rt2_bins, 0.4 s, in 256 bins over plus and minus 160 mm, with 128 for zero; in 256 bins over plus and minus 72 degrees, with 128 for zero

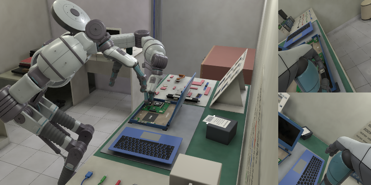R 560 -536 311, 1 0 -100, 97 -25 1, 119, tips 21 -14 152, 30 130 154, 6 130 155. L 631 -107 18, 0 9 -100, 23 97 9, 20, tips 24 -30 133, 25 -86 135, 9 -55 79. Base. Camera 718 -1581 754, -9 91 -41, 100 10 -1

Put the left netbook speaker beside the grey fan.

0 128 128 128 128 128 128 0 128 128 128 128 128 128 128 128 128 128 128 128 128 128 128 208 128 133 130 127 123 129 128 128 128 128 128 128
